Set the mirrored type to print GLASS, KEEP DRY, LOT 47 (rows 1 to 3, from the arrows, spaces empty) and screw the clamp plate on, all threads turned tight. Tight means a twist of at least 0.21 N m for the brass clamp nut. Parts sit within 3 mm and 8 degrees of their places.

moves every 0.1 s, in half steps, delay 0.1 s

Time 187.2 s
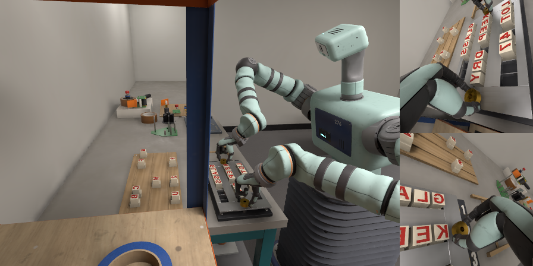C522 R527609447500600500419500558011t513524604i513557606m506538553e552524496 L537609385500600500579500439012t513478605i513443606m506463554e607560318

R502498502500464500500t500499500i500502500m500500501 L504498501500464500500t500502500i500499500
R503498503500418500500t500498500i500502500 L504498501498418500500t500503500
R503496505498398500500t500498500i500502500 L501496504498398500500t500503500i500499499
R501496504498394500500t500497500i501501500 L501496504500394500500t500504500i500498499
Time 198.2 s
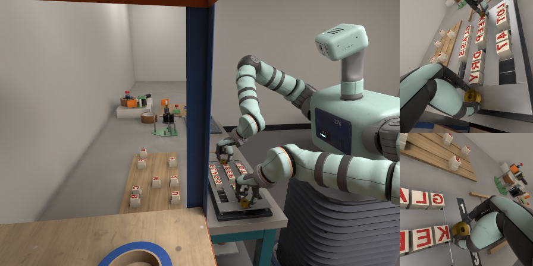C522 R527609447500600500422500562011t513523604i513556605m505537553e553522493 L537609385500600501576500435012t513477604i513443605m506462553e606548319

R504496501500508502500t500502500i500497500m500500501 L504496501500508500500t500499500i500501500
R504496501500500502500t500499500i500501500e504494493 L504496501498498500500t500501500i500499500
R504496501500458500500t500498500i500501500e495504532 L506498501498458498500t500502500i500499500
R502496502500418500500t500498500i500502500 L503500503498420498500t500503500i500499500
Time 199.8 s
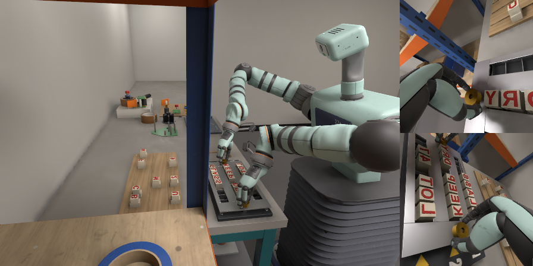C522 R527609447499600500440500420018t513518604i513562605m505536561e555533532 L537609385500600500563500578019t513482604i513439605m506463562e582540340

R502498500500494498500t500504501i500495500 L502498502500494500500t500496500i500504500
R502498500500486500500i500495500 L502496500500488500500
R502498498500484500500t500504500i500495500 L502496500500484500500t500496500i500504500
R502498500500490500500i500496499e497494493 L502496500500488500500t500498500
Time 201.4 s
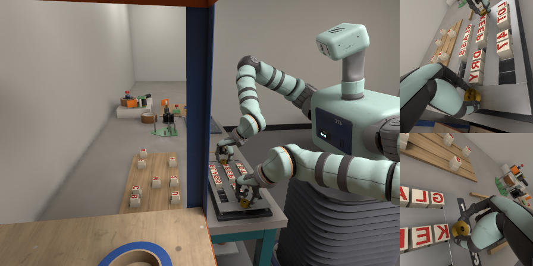C522 R527609447500600500421500562009t509524603i519555605m505536554e553522494 L537609385500600500577500436011t513476604i513443605m506463555e606549319

Rt507521493i500477491m500501499 Lt499493498i502510497m500499498
R504496501500502500500t504515495i503484495 L504496501500502500500t499494498i501508498m500499499
R504494501500508500500t499505499i502495499e503498486 L504496501500508500500t500498500i500502500m500500501
R502494500500504500500t497500500i501500500m500499501e505494489 L502496500500504500500t500501500i499500500
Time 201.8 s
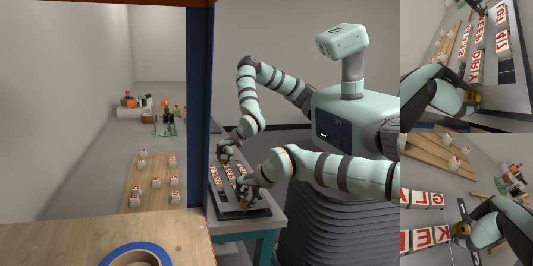C522 R527609447500600500422500563011t514523604i512556605m505537553e553522493 L537609385500600500576500434012t513477604i513443605m506462553e606549319

R502496500500466500500t497499500i501501500 L504498501498466498500i500499500
R502496500500424500500t498498500i501501500 L504498501498424498500t500502500i500499500
R503498503500402500500t499498500i501501500 L503498505500402500500t500503500i501499500
R503498503498394500500t499496500i501502500 L499496504500392502500t500504500i500499500
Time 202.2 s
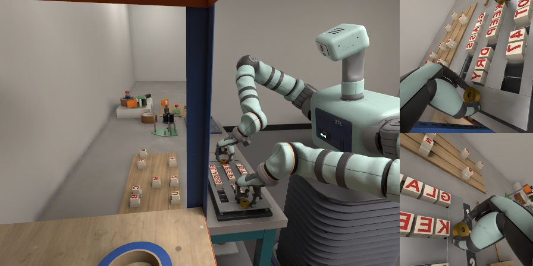C522 R527609447500600500405500532014t512521604i514559606m505536554e553522499 L537609384502600500594498465015t513478604i512439606m506463554e605548320

R502498502498390500500 L499496504500390502500e432494544
R502498502500390500500t500498500 L499496504498390502500t500503500m500500501
R502498502500392500500t500498500i499500500m500500503 L502496502498392500500i500500499m500501504
R503498503498394498500t501499500m500500505 L502496502498396500500i500501500m500501506
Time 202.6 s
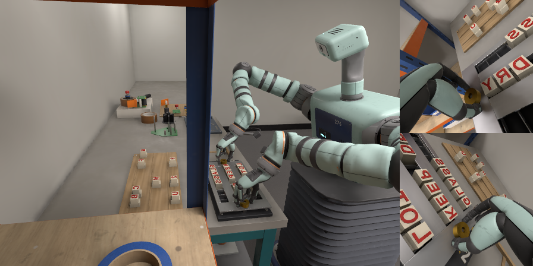C522 R527609447500600501412501453018t511518604i514561606m505536554e552531522 L537609385500600501590499544019t513482604i512438606m506463555e593547328

R502496500498426500500m500500505 L502496502498426500500m499501506
R498494500496468501500m500500505 L504494501498468500500t499501500m499500504
L504496499498492500500m500500503
hold
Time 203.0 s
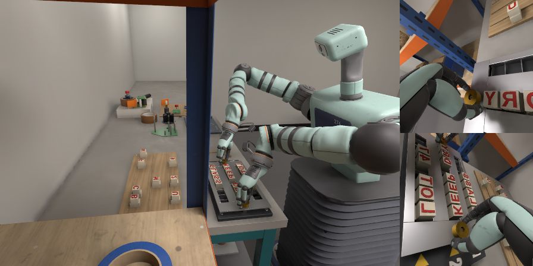C522 R527609447500600500441500420018t512517604i513561606m505536560e555533532 L537609385500600500563500578019t513482604i513439606m505464561e583541339

Rm500501501
Rt500501500i499498500m500501501 Lt500499500i500503500
R504498501500496500500t500505500i499495500 L502496500500496500500t500495500i500506500
R504498499500488500500i500495500e499494496 L502496500500488500500
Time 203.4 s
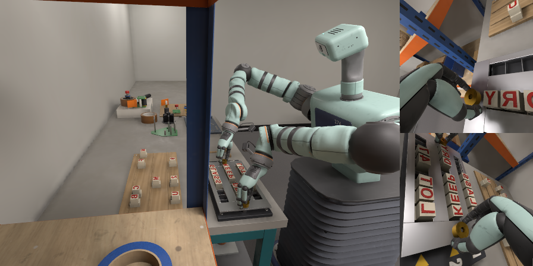C522 R527609447500600500441500419018t512518604i513560606m505537562e555533532 L537609385500600500562500578018t513483604i513440606m506464562e582541340

R502496500500486500500 L502498500500484500500
R502496500500486500500t501503499i501493498 L504498501500486500500i501506499
R504498501502514500500t501511497i502485496m500500498 L504498501500516500500t501489497i502514496m500500498
R504498501502556500500t502519494i504478492m500500497 L504498501500556500500t502483495i503520493m500500497
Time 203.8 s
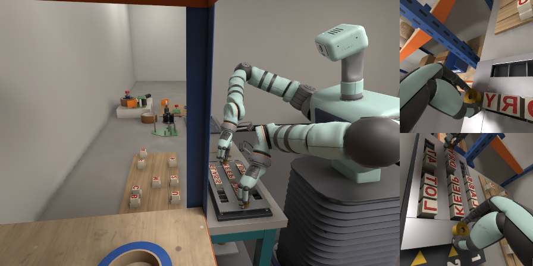C522 R527609447501600500447500415013t513522604i513557606m506537562e555532532 L537609385500600500556500583013t512479604i513443606m506464562e581540342

R504496499500584500500t502523492i504474490 L504498499502582500500t502486496i503517494
R504496499500600502500i504474489m500500497e479510450 L504496501502598498500t501487497m500500497
R502496500500610502500t505523492m500500497 L504496501500610500500t500488497i502515496m500500497
R502496500500614502500t506522492 L504498501500614500500
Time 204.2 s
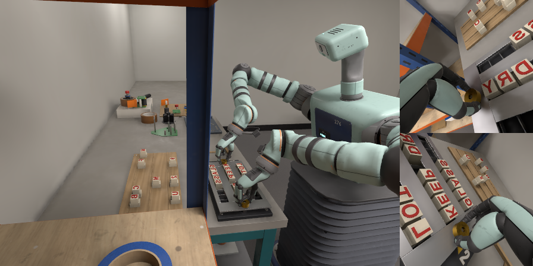C522 R527609447501600500407501464010t510524604i513556605m506537559e553533525 L537609385501600500595499533011t514477604i514444605m506464559e591547330

R503496503502614502500t505519494i504479493m500500497e496452374 L506498501502614500500m500500497e563504459
R503496503502608502500t503514496i503484495 L506498501502608500500t499491498i502514496
R503496503502602502500t502509498i502488497m500500498 L504496501503600503500t499496499i502510497m500500497
R504496501502568502500t501507498i500490497m500500498 L502496500503566503500t499499500i502509498m500499498
